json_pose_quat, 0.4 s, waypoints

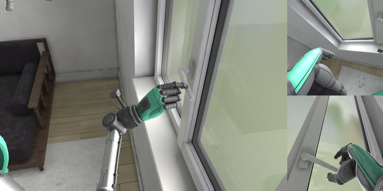R 523 -434 1297, 83 -54 -10, -11 -35 93, 31, tips 15 15 124, 15 78 125, 6 44 74, -10 40 66, -22 39 60. L 363 -39 1533, 0 0 -100, -100 0 0, 96, tips 15 12 123, 21 -106 124, 4 -106 125, -13 -107 122, -28 -104 102. Camera 10 -645 1704, 66 44 -61, 56 -83 1
{"right": {"position": [0.523, -0.434, 1.297], "rotation": [0.522, 0.706, 0.230, 0.420], "gripper": 0.031, "thumb": [0.015, 0.015, 0.124], "index": [0.015, 0.078, 0.125], "middle": [0.006, 0.044, 0.074], "ring": [-0.010, 0.040, 0.066], "little": [-0.022, 0.039, 0.060]}, "left": {"position": [0.363, -0.039, 1.533], "rotation": [0.000, 0.708, -0.706, 0.000], "gripper": 0.096, "thumb": [0.015, 0.012, 0.123], "index": [0.021, -0.106, 0.124], "middle": [0.004, -0.106, 0.125], "ring": [-0.013, -0.107, 0.122], "little": [-0.028, -0.104, 0.102]}}

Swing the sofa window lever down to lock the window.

{"right": {"position": [0.528, -0.439, 1.297], "rotation": [0.523, 0.707, 0.229, 0.418], "gripper": 0.028, "thumb": [0.015, 0.018, 0.124], "index": [0.015, 0.075, 0.125], "ring": [-0.010, 0.040, 0.065], "little": [-0.021, 0.039, 0.060]}, "left": {"position": [0.362, -0.039, 1.533]}}
